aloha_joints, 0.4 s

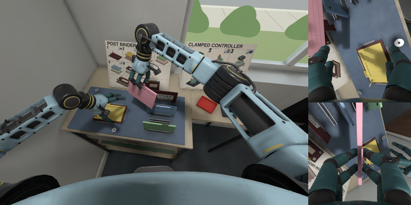R joints 76 2 -67 60 -97 96 94, 506 56 231, -17 24 -96, -75 60 29, 1, tips 19 -9 130, 19 9 131, -19 9 130, -19 -8 130. L joints 18 65 -34 127 66 -64 7, 426 184 149, 29 -40 -87, -70 53 -48, 112, tips 19 66 131, 19 -66 131, -19 -66 132, -19 66 131. Torso joints 822. Base. Camera 124 -1 650, 54 -3 -84, -5 -100 0
[0.312, 1.132, -0.588, 2.217, 1.154, -1.121, 0.124, 1.00, 0.019, 0.066, 0.131, 0.019, -0.066, 0.131, -0.019, -0.066, 0.132, -0.019, 0.066, 0.131, 1.319, 0.043, -1.171, 1.056, -1.701, 1.673, 1.645, 0.01, 0.019, -0.009, 0.130, 0.019, 0.009, 0.131, -0.019, 0.009, 0.130, -0.019, -0.008, 0.130, 0.822, 0.000, 0.000, 0.000]

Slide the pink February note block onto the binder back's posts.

[0.101, 1.372, -0.461, 2.279, 1.506, -0.712, -0.334, 1.00, 0.019, 0.066, 0.131, 0.019, -0.066, 0.131, -0.019, -0.066, 0.132, -0.019, 0.066, 0.131, 1.203, 0.076, -1.115, 1.126, -1.671, 1.545, 1.943, 0.00, 0.019, 0.017, 0.115, 0.019, -0.027, 0.104, -0.019, -0.027, 0.104, -0.019, 0.025, 0.105, 0.822, 0.000, 0.000, 0.000]
